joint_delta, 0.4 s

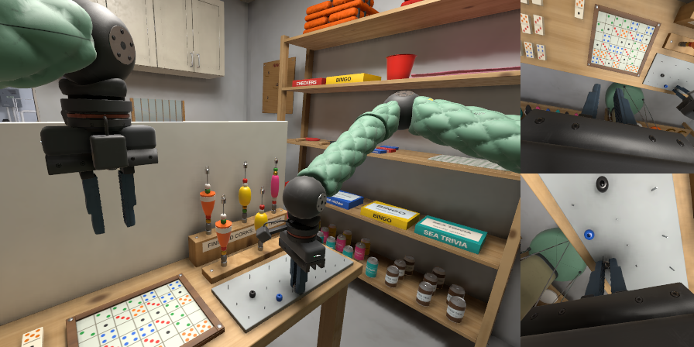R joints 106 20 -112 123 94 -69 22, 540 76 24, 0 0 -100, 98 -21 0, 11. L joints -45 105 62 125 108 -96 51, 568 410 257, 0 0 -100, 5 -100 0, 24. Torso joints 540. Camera 215 438 401, 77 -58 -25, -60 -80 3

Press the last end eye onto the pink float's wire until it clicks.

R514508516502523487488489
